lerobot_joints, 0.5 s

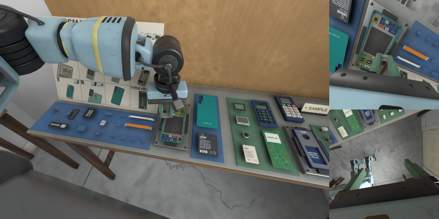R joints 63 131 -4 124 136 -93 22, 286 -408 286, 0 0 -100, 0 -100 0, 110. L joints 133 27 -103 102 -82 81 92, 498 96 45, -2 0 -100, -33 95 0, 21. Torso joints 322. Base. Head 16 50. Camera 215 21 415, 62 18 -77, 28 -96 0
{"right_j1.pos": 62.7, "right_j2.pos": 131.3, "right_j3.pos": -4.4, "right_j4.pos": 123.7, "right_j5.pos": 136.4, "right_j6.pos": -93.2, "right_j7.pos": 22.1, "right_grip.pos": 100, "left_j1.pos": 133.0, "left_j2.pos": 27.2, "left_j3.pos": -102.8, "left_j4.pos": 101.8, "left_j5.pos": -81.6, "left_j6.pos": 80.5, "left_j7.pos": 91.9, "left_grip.pos": 19, "t1.pos": 321.8, "forward.pos": 0.0, "left.pos": 0.0, "turn_left.pos": 0.0, "pan.pos": 16.0, "tilt.pos": 50.0}

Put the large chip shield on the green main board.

{"right_j1.pos": 62.7, "right_j2.pos": 131.1, "right_j3.pos": -4.5, "right_j4.pos": 123.9, "right_j5.pos": 136.3, "right_j6.pos": -93.1, "right_j7.pos": 22.2, "right_grip.pos": 100, "left_j1.pos": 130.4, "left_j2.pos": 20.0, "left_j3.pos": -102.4, "left_j4.pos": 87.8, "left_j5.pos": -81.5, "left_j6.pos": 80.5, "left_j7.pos": 72.5, "left_grip.pos": 18, "t1.pos": 323.0, "forward.pos": 0.0, "left.pos": -0.1, "turn_left.pos": 0.0, "pan.pos": 16.0, "tilt.pos": 50.0}
